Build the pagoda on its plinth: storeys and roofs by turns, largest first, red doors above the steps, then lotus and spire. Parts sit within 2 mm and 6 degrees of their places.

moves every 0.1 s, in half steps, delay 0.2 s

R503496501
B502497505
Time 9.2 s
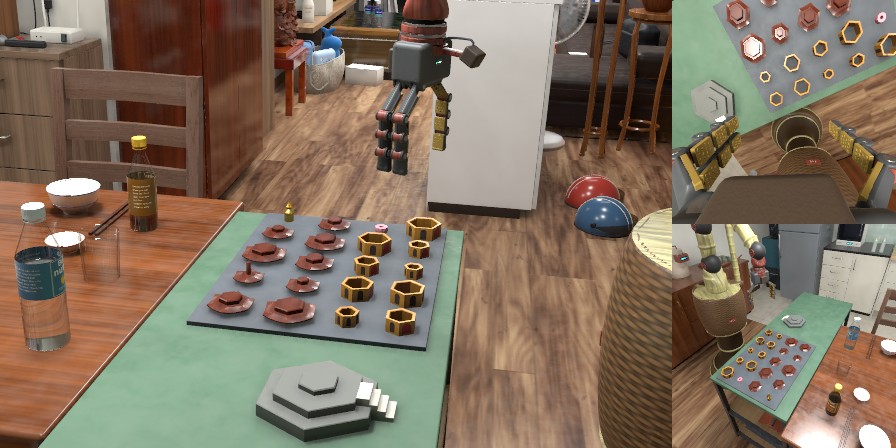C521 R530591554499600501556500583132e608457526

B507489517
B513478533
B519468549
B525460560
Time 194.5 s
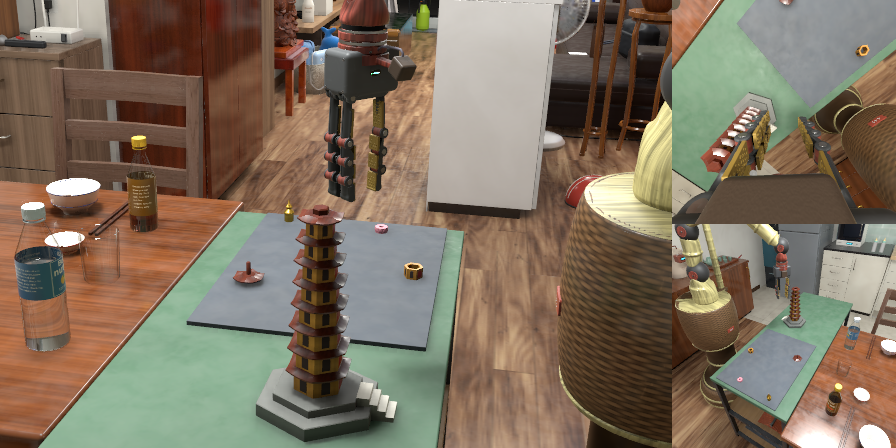C521 R508592529499600500578501562046e593462546

R537550584500516500500
R537550584501518502500
R537550584503518501500
R537550584502518499500
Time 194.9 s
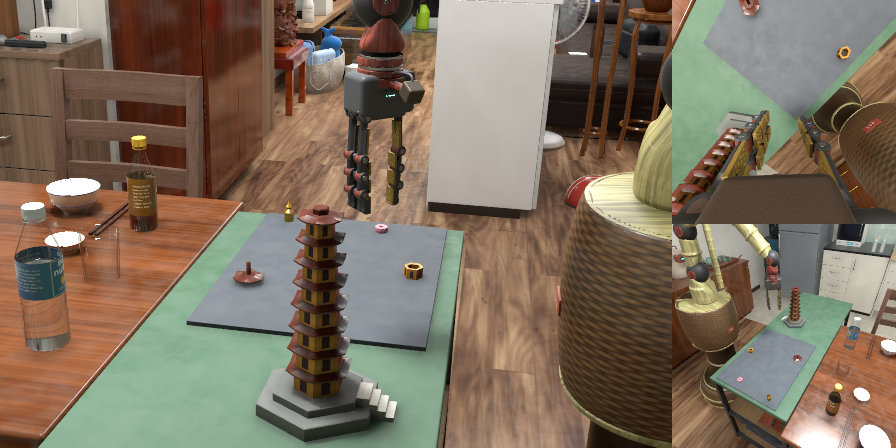C521 R515601545500600499585501553046e594463552

R536550583502518499500
R536552583502518499500
R534550583503516501500
R537552584503516501500
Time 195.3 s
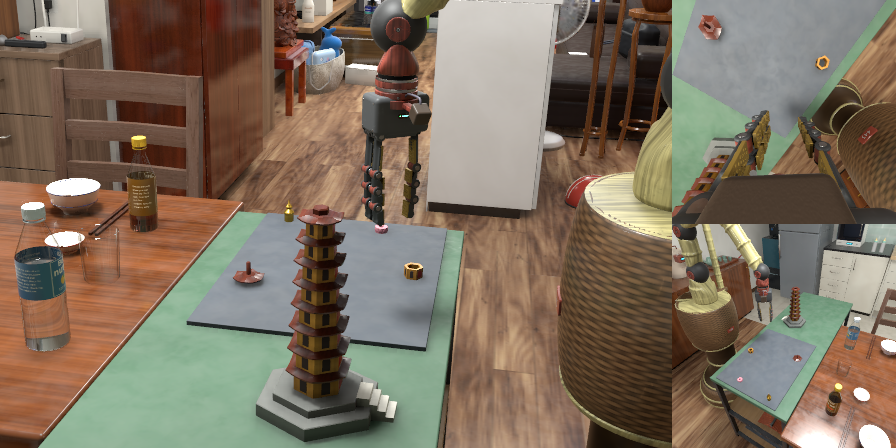C521 R523614565500600499592500540046e592465559

R536554583502518499500
R535556581502518499500
R531556580503514501500
R529554570503510501500
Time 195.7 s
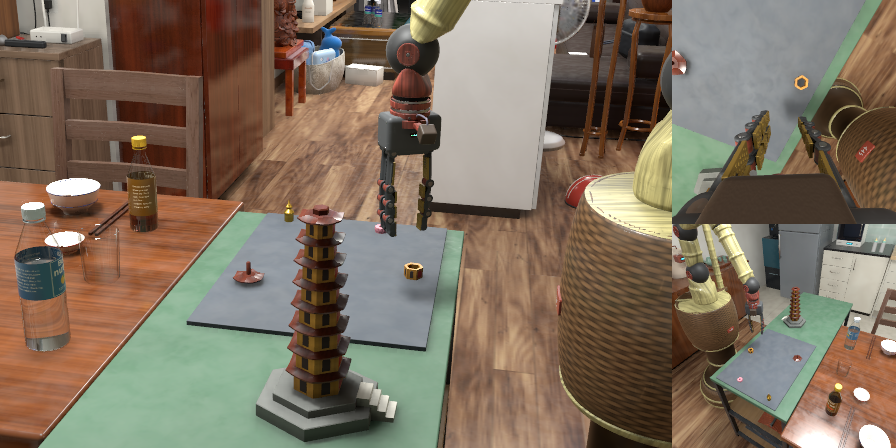C521 R530626582500600499596500527046e588470567

R525550557503506501500
R518538536
R509524520
R501510508
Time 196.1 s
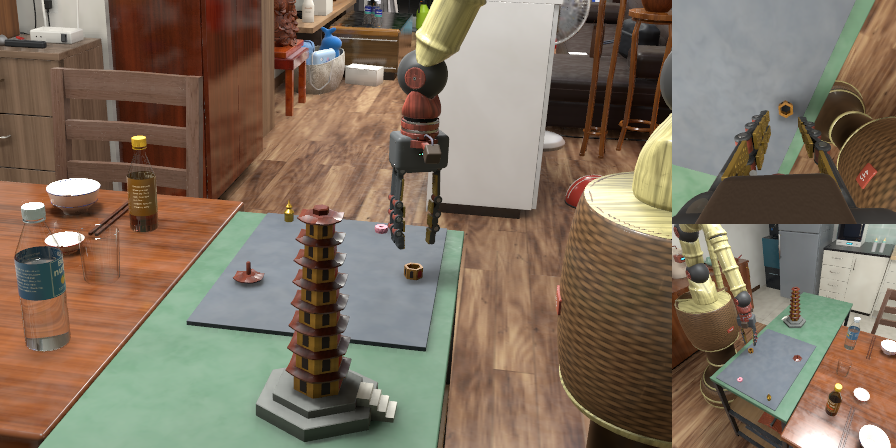C521 R536638596500600499598500521046e583476577

hold
R502498499500500500500
hold
hold
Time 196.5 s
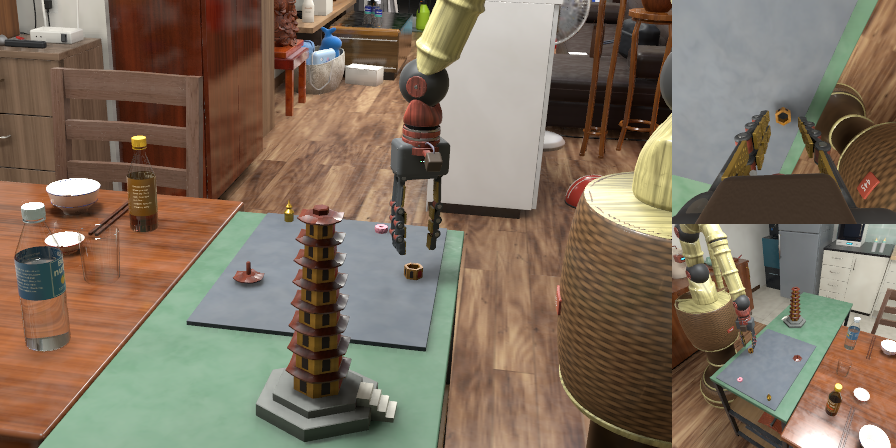C521 R536641598500600500598500521046e581479579

hold
hold
R501498497
hold
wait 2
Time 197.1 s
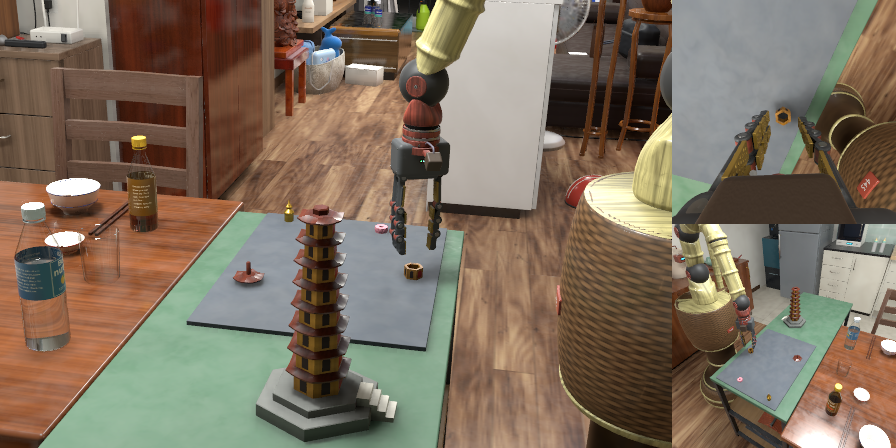C521 R536641598500600500598500521046e581479579

R502504499
R501514497
R501526497
R501534497
